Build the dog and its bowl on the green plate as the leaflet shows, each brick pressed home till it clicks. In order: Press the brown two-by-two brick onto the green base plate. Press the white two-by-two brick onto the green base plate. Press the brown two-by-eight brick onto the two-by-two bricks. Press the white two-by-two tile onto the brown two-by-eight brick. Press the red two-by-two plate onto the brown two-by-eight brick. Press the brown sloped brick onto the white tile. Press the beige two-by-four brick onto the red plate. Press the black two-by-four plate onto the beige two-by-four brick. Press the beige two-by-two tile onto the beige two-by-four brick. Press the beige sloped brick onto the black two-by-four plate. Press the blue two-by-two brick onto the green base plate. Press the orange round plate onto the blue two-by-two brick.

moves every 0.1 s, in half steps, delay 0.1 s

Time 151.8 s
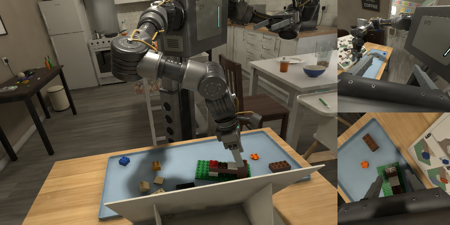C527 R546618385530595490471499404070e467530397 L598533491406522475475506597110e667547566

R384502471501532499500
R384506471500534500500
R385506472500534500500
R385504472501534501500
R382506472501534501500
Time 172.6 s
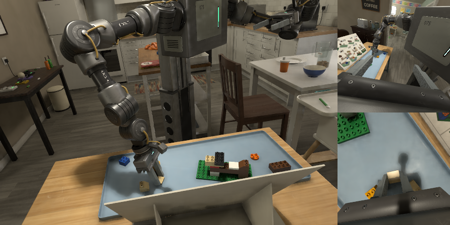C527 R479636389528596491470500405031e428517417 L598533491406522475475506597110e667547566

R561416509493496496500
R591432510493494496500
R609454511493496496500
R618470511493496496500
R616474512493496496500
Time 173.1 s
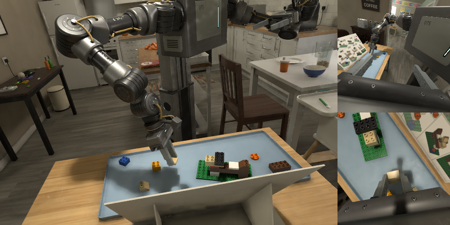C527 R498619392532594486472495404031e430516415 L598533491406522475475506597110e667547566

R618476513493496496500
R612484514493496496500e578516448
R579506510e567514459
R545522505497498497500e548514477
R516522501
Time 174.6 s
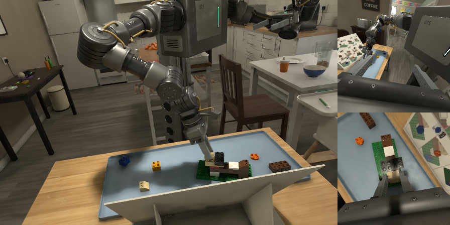C527 R525620394535592482475490404031e447522403 L598533491406522475475506597110e667547566

R501502496
R503502494
R503502494501500501500
R503502497504500504500
R503502497510500507500
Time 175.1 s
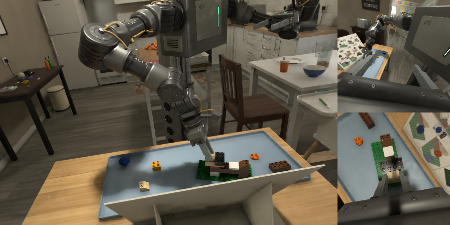C527 R525621393535592482475491404031e448522403 L598533491406522475475506597110e667547566

R503504497516500510500
R503504497517500511500
R501504499511500508500
R500506500
R500512500
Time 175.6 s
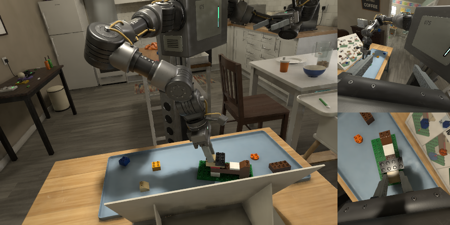C527 R525622393528596493476500403031e453521400 L598533491406522475475506597110e667547566

R499518499
R499518499
hold
R500506500
R500502500
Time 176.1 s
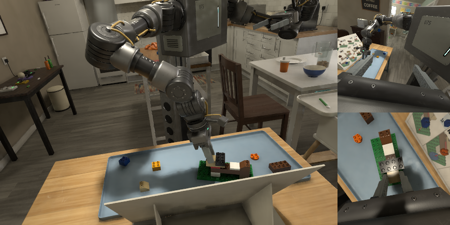C527 R525622393528596493476500403031e454522400 L598533491406522475475506597110e667547566

R500500500
hold
R499500501
hold
hold
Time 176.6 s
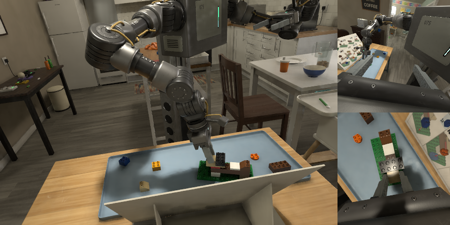C527 R525622393528596493476500403031e454522400 L598533491406522475475506597110e667547566

hold
R500500500500500500511
hold
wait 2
R497490500500502500500
R493472499500506500500
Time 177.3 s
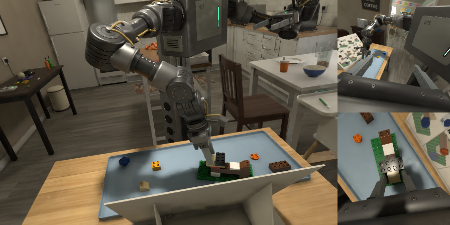C527 R525622393528596493476500403042e453522400 L598533491406522475475506597110e667547566

R487464496500514500500
R480470495500526500500
R473480493500536500500
R469488492500538500500
R467494491500538500500
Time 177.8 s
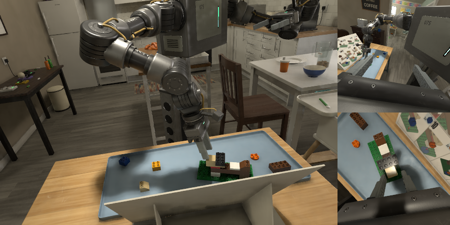C527 R521616392527596488460500408042e449519402 L598533491406522475475506597110e667547566

R466498492500540500500
R467498494500540500500
R469500492500538500500
R470502493500538500500
R467502494500540500500
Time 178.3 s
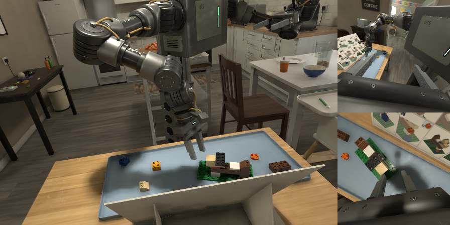C527 R512615389521596479429500430042e443518405 L598533491406522475475506597110e667547566

R467502494500540500500
R469502492500538500500
R470504493500538500500
R470504493500538500500
R469502495499538501500
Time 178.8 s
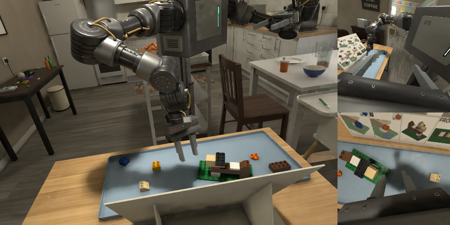C527 R504616388513596473409501458042e441518407 L598533491406522475475506597110e667547566

R469502495499540501500
R470502496500540500500
R472504495500540500500
R470502493501538501500
R472502495500538500500
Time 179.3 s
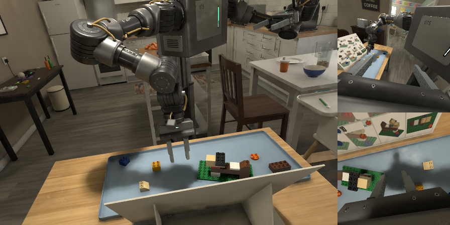C527 R497617387503595470400500492042e441519407 L598533491406522475475506597110e667547566

R470502496500538500500e507492496
R470504496499540501500e507494493
R472502495500540500500
R469504498501538501500
R469502495500538500500
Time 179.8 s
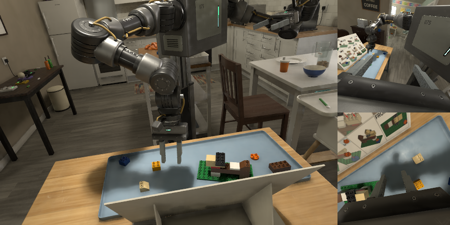C527 R489617385493596472404500526042e442518406 L598533491406522475475506597110e667547566

R470502496499538501500
R469502498500540500500
R469502498500540500500
R467504496500540500500
R469504498501538501500
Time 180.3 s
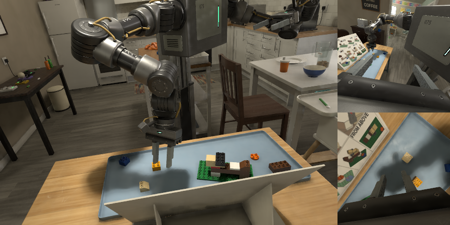C527 R481618385483596476418500557042e442518406 L598533491406522475475506597110e667547566

R470504496501538501500
R470504496500538500500
R470504496499540501500
R467506499499540501500
R469508498500538500500
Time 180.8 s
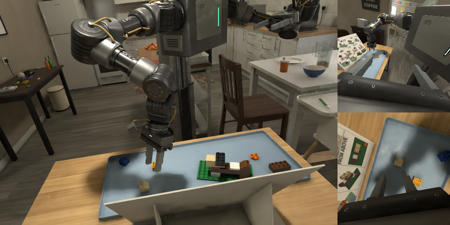C527 R474619384476596482440500580042e442518406 L598533491406522475475506597110e667547566

R469510498500538500500
R470514496500540500500
R473520499500538500500
R477526500500534500500
R486530500500526500500
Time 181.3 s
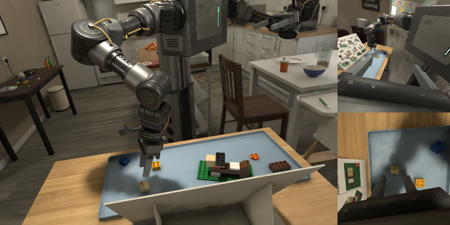C527 R466623383471595492473500596042e442520406 L598533491406522475475506597110e667547566

R494526500500518500500
R499514501
hold
hold
R500498500
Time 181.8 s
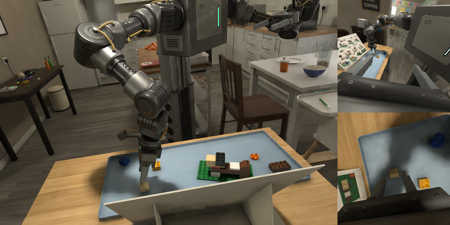C527 R465627383471595495484500599042e444521405 L598533491406522475475506597110e667547566

hold
hold
R501528499500502500500
R503554497e532518484
R501558499
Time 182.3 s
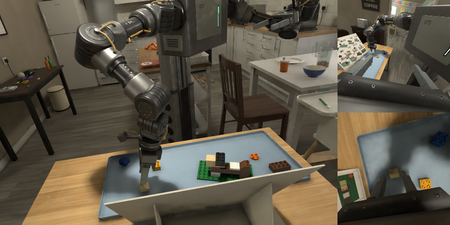C527 R465633383470595496485500599042e447523404 L598533491406522475475506597110e667547566

R501542496
R499524501
R499510501
hold
R500500500
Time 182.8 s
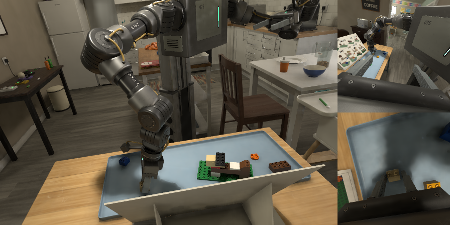C527 R465639383471595495485500599042e450525403 L598533491406522475475506597110e667547566

hold
R500500500500500500480
hold
hold
hold
